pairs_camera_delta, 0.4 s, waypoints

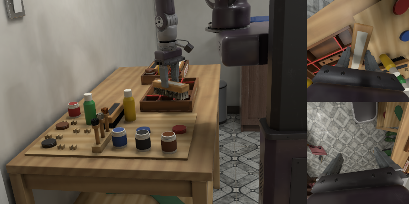R 584 -340 1213, 8 94 33, -99 4 11, 94. L 61 -72 1283, 8 94 33, -73 28 -63, 43. Base. Camera 480, -8 -94 -33

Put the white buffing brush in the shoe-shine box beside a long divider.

R: position x=+0 y=+0 z=+0 rotation rx=+0.0 ry=+0.0 rz=+0.1 | L: position x=+31 y=-25 z=+64 rotation rx=+1.8 ry=+24.1 rz=+8.3 grip=-10 | base forward=+0 left=+0 turn_left=+0.0
